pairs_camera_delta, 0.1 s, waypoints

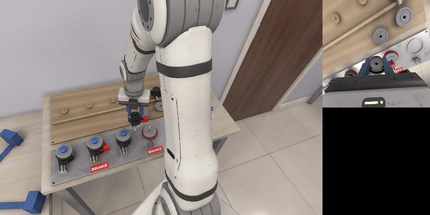R -105 24 779, -6 64 76, 100 8 2, 36. Base. Camera 1594, 6 -65 -76

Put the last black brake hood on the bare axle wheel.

position x=+53 y=+23 z=-10 rotation rx=-0.2 ry=-0.2 rz=-0.9 grip=-11 | base forward=+1 left=+0 turn_left=+0.0
